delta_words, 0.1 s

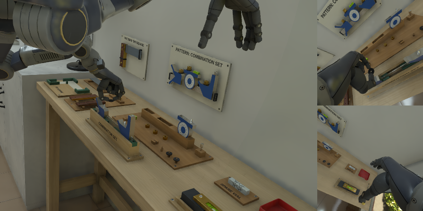R 150 92 680, 0 100 0, 83 0 56, 96, tips 15 -12 123, 21 106 124, 4 106 125, -13 107 122, -28 104 102. L -132 419 1126, 1 100 0, -84 1 -55, 7, tips 18 -31 106, 18 -62 108, 6 -45 64, -10 -42 58, -22 -41 52. Base. Camera 534, 4 34 94, 99 -12 0

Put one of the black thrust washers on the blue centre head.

R right 0 tipaway 0 L left 20 down 1 away 13 ccw 1 close 7t500497498i500505498m500500500r500500500l501501501 B500500500
